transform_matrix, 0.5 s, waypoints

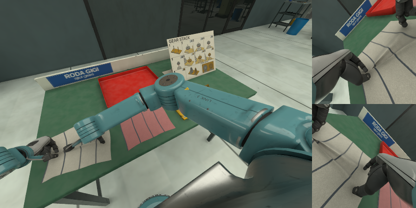R 516 68 14, 0 0 -100, 100 -4 0, 44, tips 15 6 124, 15 86 125, 6 43 74. L 520 262 13, 0 0 -100, -100 4 0, 0, tips 16 -36 122, 18 -53 122, 6 -45 63. Base. Camera 153 -38 522, 60 -32 -73, -48 -88 0
right matrix: 0.038 0.999 0.004 0.516 0.999 -0.038 0.003 0.068 0.003 0.004 -1.000 0.014; gripper: 0.044; thumb: 0.015 0.006 0.124; index: 0.015 0.086 0.125; middle: 0.006 0.043 0.074
left matrix: -0.041 -0.999 -0.002 0.520 -0.999 0.041 -0.002 0.262 0.002 0.002 -1.000 0.013; gripper: 0.000; thumb: 0.016 -0.036 0.122; index: 0.018 -0.053 0.122; middle: 0.006 -0.045 0.063
base: 0.000 0.000 0.000

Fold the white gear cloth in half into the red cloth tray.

right matrix: 0.039 0.999 -0.006 0.515 0.999 -0.039 0.001 0.067 0.001 -0.006 -1.000 0.010; gripper: 0.020; thumb: 0.016 0.023 0.123; index: 0.016 0.070 0.124; middle: 0.006 0.043 0.072
left matrix: -0.041 -0.999 -0.001 0.521 -0.999 0.041 -0.001 0.262 0.001 0.000 -1.000 0.010; thumb: 0.017 -0.048 0.119; index: 0.018 -0.045 0.120
